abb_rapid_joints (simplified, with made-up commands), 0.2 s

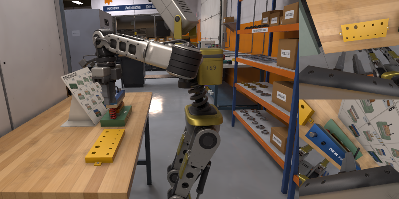R joints 104 25 -99 90 103 -86 1, 466 -80 1044, 0 1 -100, 89 -46 0, 0. L joints 131 85 -114 117 100 -103 12, 335 386 1083, 0 0 -100, -35 -94 0, 23. Torso joints 446. Base. Camera 133 1147 1283, 8 -96 -25, -100 -7 -4
T_ROB_R: MoveAbsJ [104.0,25.3,-99.2,90.3,102.7,-86.4,1.3], v10, fine, tool0;
T_ROB_R: g_MoveTo 0.0;
T_ROB_L: MoveAbsJ [130.9,85.1,-114.1,116.8,100.5,-103.4,12.0], v10, fine, tool0;
T_ROB_L: g_MoveTo 23.4;
Set_torso [445.9];
Set_base [0.0,0.0,0.0];

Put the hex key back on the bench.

T_ROB_R: MoveAbsJ [104.1,29.0,-96.4,92.1,104.5,-85.8,-3.3], v100, fine, tool0;
T_ROB_R: g_MoveTo 0.3;
T_ROB_L: MoveAbsJ [130.9,85.0,-114.1,116.9,100.5,-103.4,12.1], v10, fine, tool0;
Set_base [-0.2,0.1,0.0];
